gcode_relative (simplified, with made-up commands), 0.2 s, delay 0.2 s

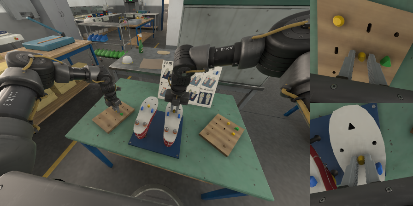R 517 -31 164, 0 0 -100, -11 -99 0, 14. L 568 364 33, 0 0 -100, -44 -90 0, 25. Base. Camera 130 13 592, 70 12 -71, 16 -99 0

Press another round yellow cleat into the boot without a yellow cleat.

T1 G91 G1 X0.0 Y0.8 Z-3.0 A0.0 B0.0 C0.0 S0.0
